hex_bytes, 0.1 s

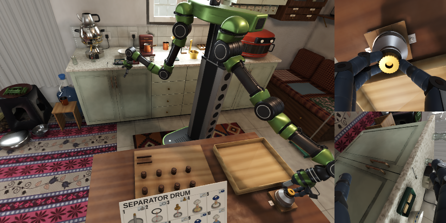R -406 750 1500, -74 62 26, -59 -79 20, 126, tips 0 -75 146, 12 74 147, -12 74 147. L 650 797 395, 1 100 0, -99 1 17, 23, tips 0 21 144, 12 -20 146, -12 -19 146. Base. Camera 902, 4 64 77, 100 -6 0

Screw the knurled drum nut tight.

800800800800800800000800800800800800800800800800800800800800800800EF1800800800800800800800800800800800800
